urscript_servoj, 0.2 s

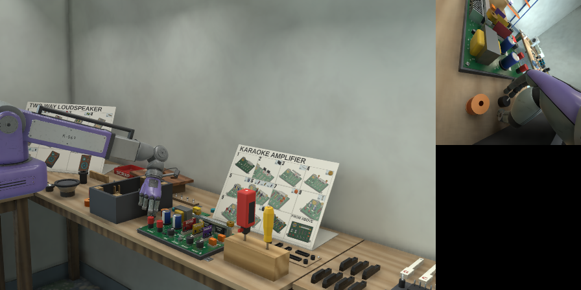R joints 13 72 86 -29 -98 116, 490 -192 18, -14 11 -98, -64 -77 0, 35, tips 16 22 122, 24 72 123, 6 72 122, -8 32 78, -18 32 70. Torso joints 690. Base. Camera -577 -1536 646, 71 67 -21, 69 -72 3
servoj([0.2225, 1.2630, 0.086, -0.5005, -1.7132, 2.0223])
rq_move(159)
set_thumb([0.016, 0.022, 0.122])
set_index([0.024, 0.072, 0.123])
set_middle([0.006, 0.072, 0.122])
set_ring([-0.008, 0.032, 0.078])
set_little([-0.018, 0.032, 0.070])
set_torso([0.690])
set_base([0.000, 0.000, 0.0000])

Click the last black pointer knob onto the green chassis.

servoj([0.2231, 1.2627, 0.086, -0.5003, -1.7124, 2.0223])
rq_move(169)
set_thumb([0.015, 0.026, 0.121])
set_index([0.024, 0.070, 0.123])
set_middle([0.006, 0.070, 0.122])
set_little([-0.018, 0.033, 0.070])
set_base([0.000, 0.000, -0.0001])
